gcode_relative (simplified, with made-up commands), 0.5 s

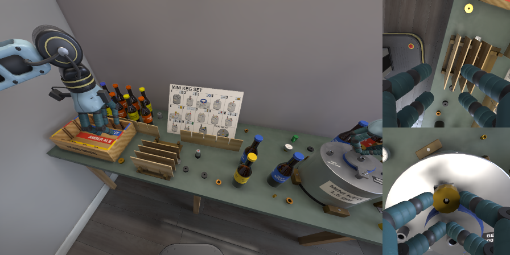R 436 -640 952, 0 0 -100, -66 -75 0, 23, tips 18 -20 130, 19 20 131, -19 6 126, -19 -6 126. L 438 262 1072, 0 0 -100, 100 0 0, 30, tips 18 23 131, 19 -23 131, -19 -23 131, -19 23 131. Base. Head 0 45. Camera 135 -2 1370, 70 0 -71, 0 -100 0

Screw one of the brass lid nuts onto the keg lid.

T1 G91 G1 X6.5 Y4.0 Z0.6 A0.0 B0.1 C-24.4 S6.4
T1 M100 (thumb) -0.3 0.7 -0.6
T1 M100 (index) 0.0 -2.5 -2.0
T1 M100 (middle) 0.0 -1.6 -1.1
T1 M100 (ring) 0.0 1.3 -0.9
T2 G91 G1 X-0.4 Y0.2 Z0.1 A0.0 B0.0 C0.0 S31.0
